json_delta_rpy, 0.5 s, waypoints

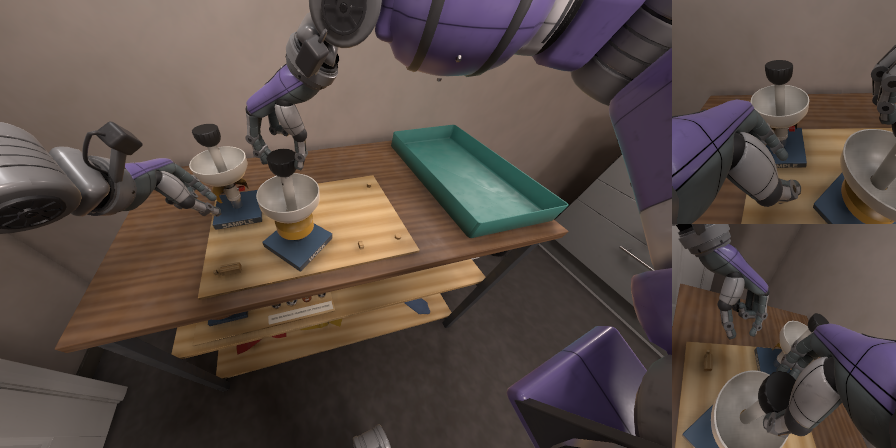R 527 -85 245, 0 0 -100, 72 70 1, 47, tips 15 15 124, 23 77 125, 6 77 125, -10 41 66. L 541 51 182, 6 -53 -85, -100 -10 -1, 16, tips 15 -25 124, 15 -69 126, 7 -44 74, -10 -40 66. Base. Head -24 47. Camera 178 -32 447, 62 -27 -73, -40 -92 0

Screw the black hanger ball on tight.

{"right": {"position": {"x": 0.1, "y": 0.1, "z": -1.0}, "rotation": {"roll": -0.1, "pitch": 0.7, "yaw": -39.6}, "grip": 0.28, "thumb": {"thumb_x": 3.4, "thumb_y": 35.0, "thumb_z": -9.3}, "index": {"index_x": -1.9, "index_y": -18.0, "index_z": -4.1}, "middle": {"middle_x": -1.1, "middle_y": -17.9, "middle_z": -5.4}, "ring": {"ring_x": 0.0, "ring_y": 0.0, "ring_z": -4.0}}, "left": {"position": {"x": 0.0, "y": -0.1, "z": -0.1}, "grip": 0.17, "thumb": {"thumb_x": 0.2, "thumb_y": -0.2, "thumb_z": 0.0}, "index": {"index_x": -0.2, "index_y": 0.3, "index_z": 0.0}, "middle": {"middle_x": -0.1, "middle_y": 0.0, "middle_z": -0.7}, "ring": {"ring_x": 0.0, "ring_y": -0.1, "ring_z": -0.5}}, "base": {"forward": -0.1, "left": 0.0, "turn_left": 0.0}}
